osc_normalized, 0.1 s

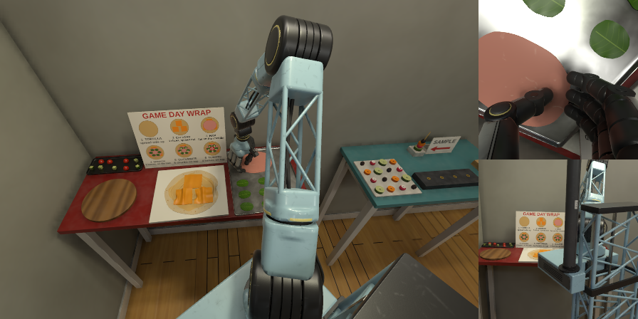R 611 -333 27, 0 -4 -100, 3 100 -4, 19, tips 0 -20 173, 30 21 177, 0 22 177, -30 22 177. Base. Camera 5 154 839, 56 -43 -71, -60 -80 0

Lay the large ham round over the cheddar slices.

[0.002, -0.005, 0.000, 0.000, 0.000, 0.000, 0.84, 0.000, 0.015, -0.002, 0.000, -0.016, -0.003, 0.000, -0.009, -0.003, 0.000, -0.009, -0.003, 0.000, 0.000, 0.000]
